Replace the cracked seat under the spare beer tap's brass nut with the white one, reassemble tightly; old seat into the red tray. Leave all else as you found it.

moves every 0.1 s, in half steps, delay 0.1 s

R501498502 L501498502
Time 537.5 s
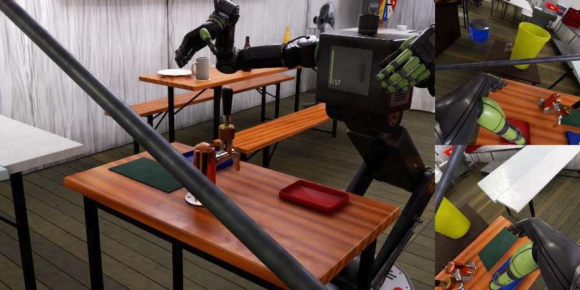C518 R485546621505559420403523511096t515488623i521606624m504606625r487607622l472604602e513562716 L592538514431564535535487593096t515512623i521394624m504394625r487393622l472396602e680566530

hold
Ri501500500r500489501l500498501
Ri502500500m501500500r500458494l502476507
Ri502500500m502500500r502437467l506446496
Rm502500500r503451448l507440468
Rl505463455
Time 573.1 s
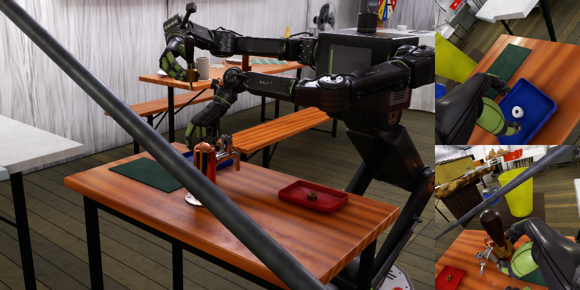C518 R481554581557564448433500426034t515522624i524570625m506571625r490543556l478542551e507544689 L490610600500600500589500546061t515491625i523416625m507415625r490460566l479461560e582564575

hold
L504498500
hold
hold
L504508500500502500500t500496500i500506500m500506500
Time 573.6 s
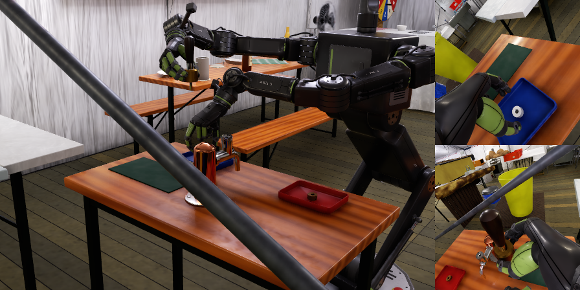C518 R481554581557564448433500426034t515522624i524570625m506571625r490543556l478542551e507544689 L490610600500600500589500546061t515491625i523416625m507415625r490460566l479461560e582565575

L507520500t500490500i500512500m500512500e502504499
L509526499t500490500i500512500m500512500e502500496
L508524498t500490500i500512500m500512500e503506498
L508526498t500489500i500512500m500512500e503512501
L509524499t500489500i500508500m500511500e503512501
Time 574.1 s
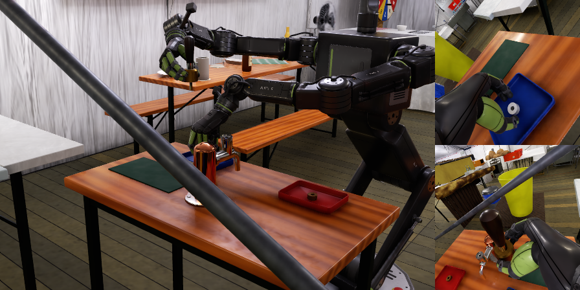C518 R481554581557564448433500426034t515522624i524570625m506571625r490543556l478542551e507544689 L491616599500600500589500545036t515481625i523430625m507429626r490460566l479461560e582566574

Lt500489500i500506500m500506500
L504502500t500497500m500501500
Lt500496498i500502499m500503498r500500499
Lt501492497i499504498m499505497r500500497l501500497
Lt501492497m499504498
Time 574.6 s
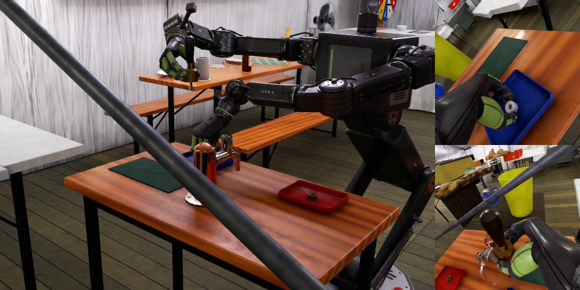C518 R481554581557564448433500426034t515522624i524570625m506571625r490543556l478542551e507544689 L492619599500600500589500545019t515472625i524438625m507438625r490460566l479461559e583567573

L503498501t500494498i500502499m500503499r500500497
Lr500500497l500500497
Li500502500r500500497
Ll500499498
hold
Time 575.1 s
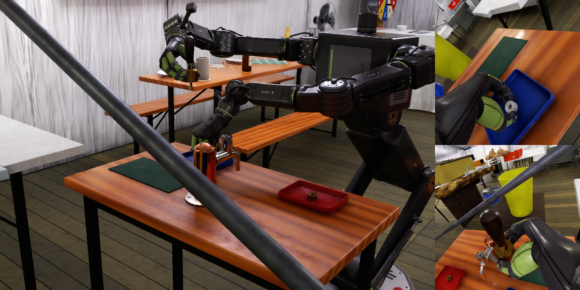C518 R481554581557564448433500426034t515522624i524570625m506571625r490543556l478542551e507544689 L492619599500600500589500545019t515472624i524438625m507438625r490460561l479461555e583567574

Lr500499499l500499499
hold
L503494501
L503478501r500499499
L503458498
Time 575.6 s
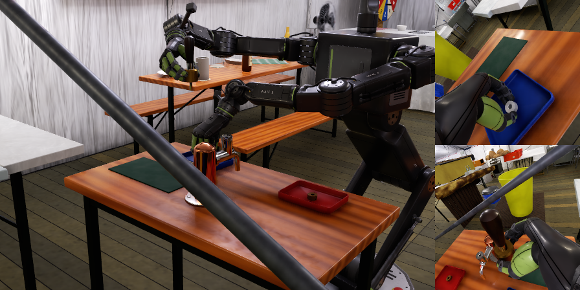C518 R481554581557564448433500426034t515522624i524570625m506571625r490543556l478542551e507544689 L492619600501600500589500545019t515472624i524438625m507438625r490459559l478460554e583567574

L505440493
L511430487501498502500e500452479
L523422473500496500500e509444464
L536418454500494500500e519448452
L543418443500492500500t500493499i499503499r499499499l500499499e528444445
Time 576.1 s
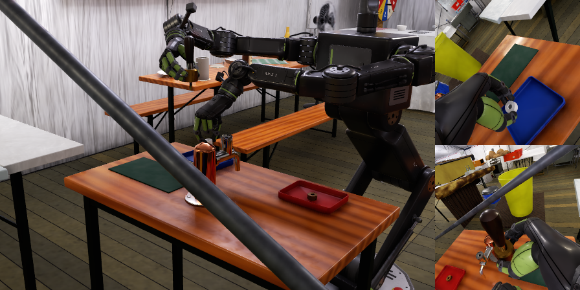C518 R481554581557564448433500426034t515522624i524570625m506571625r490543556l478542551e507544689 L495601595500600500588500547019t515472624i524438625m507438625r490459559l478460554e584558568

L545420435500492500500m500504499
L542426429502492499500t500492499i499504499r500499498l500499498
L536432422502492499500t500492498
L529446414500492500500t500493498i500503499
L523456408500494500500t500495499i500502499m499503499l501500500
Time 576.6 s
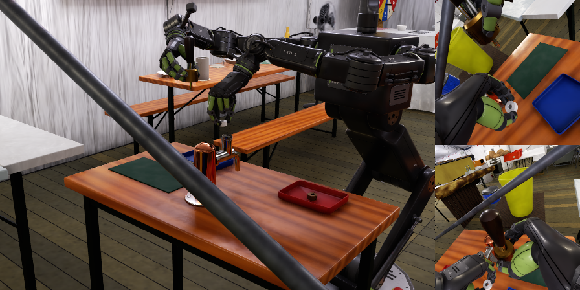C518 R481554581557564448433500426034t515522624i524570625m506571625r490543556l478542551e507544689 L505582576500600500584500554018t515472624i523439625m507438625r490458557l478458551e593546553

L515470401499494498500r500500501l501501501e528484472
L507480401499492498500e521486481
L504488419m500503499
L503494441500496500500
L503498468
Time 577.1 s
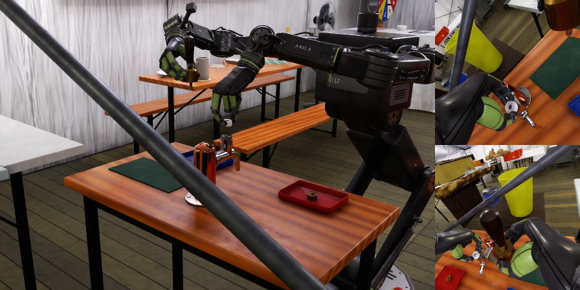C518 R481554581557564448433500426034t515522624i524570625m506571625r490543556l478542551e507544689 L507576552501600500581499558019t515472624i524439625m506438625r490458558l479459552e600543546

hold
L503498501
hold
L503500501498500501500
L502510499496500500500
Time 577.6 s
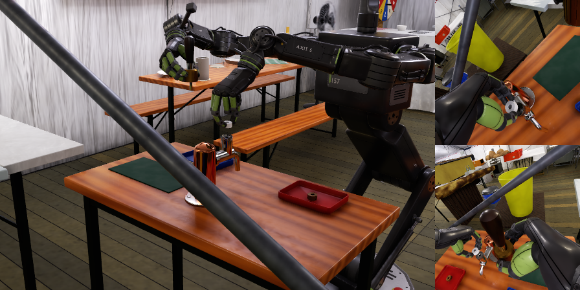C518 R481554581557564448433500426034t515522624i524570625m506571625r490543556l478542551e507544689 L507576550501600500581500559019t515472624i524439625m506438625r490458558l479459552e601543545

L500520500495500499500
L501522502495500499500
L503518501
L503514501
L504512500
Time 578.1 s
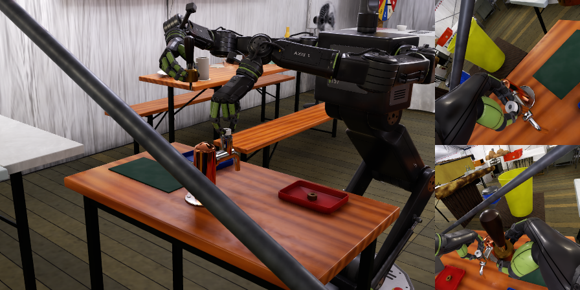C518 R481554581557564448433500426034t515522624i524570625m506571625r490543556l478542551e507544689 L506581549501600496581501559019t515472624i524439625m506438625r490458558l479459552e600545545

hold
hold
hold
Lt500497499i500501499m500502499
Lt500499500i500501500m500501500
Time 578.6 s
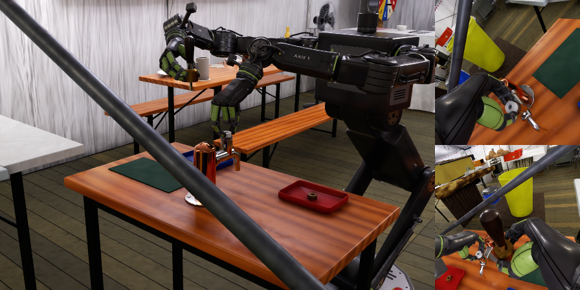C518 R481554581557564448433500426034t515522624i524570625m506571625r490543556l478542551e507544689 L506583549501600496581501559019t515472624i524439625m506438625r490458558l479459552e600546545

Lt500502500i500498500m500498500
Lt500504500i500495500m500495500
Lt500510500i500488500m500487500r500500502l500500502
Lt500512500i500485501m500484500r500500503l500502503
Lr500500504l501502503
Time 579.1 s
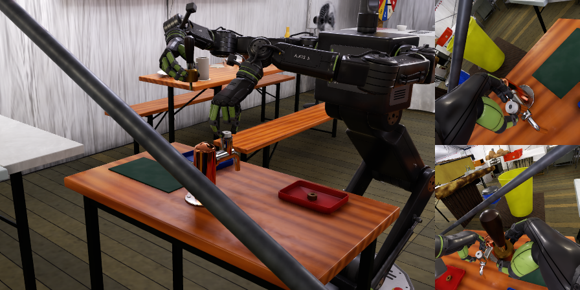C518 R481554581557564448433500426034t515522624i524570625m506571625r490543556l478542551e507544689 L506583549501600496581501559036t515480625i524430625m506429626r490458559l479459553e600546545

Lt500504500i500494500m500495500r500502505l501502503
Ll500500502
Lr500501503l500500502
hold
Lr500500502l500500502
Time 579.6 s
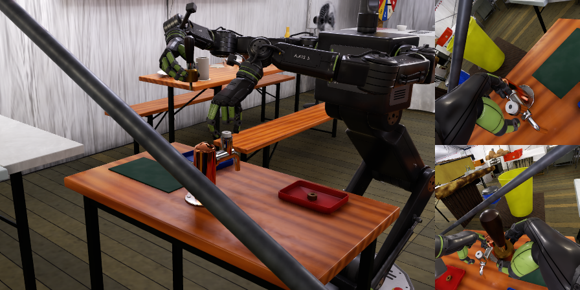C518 R481554581557564448433500426034t515522624i524570625m506571625r490543556l478542551e507544689 L506583549501600496581501559050t515486625i524421625m506421626r490460565l479461557e600546545

L503488501
L503472501
L510458494504500502500
L522456483509498508500
L535462468516496516500
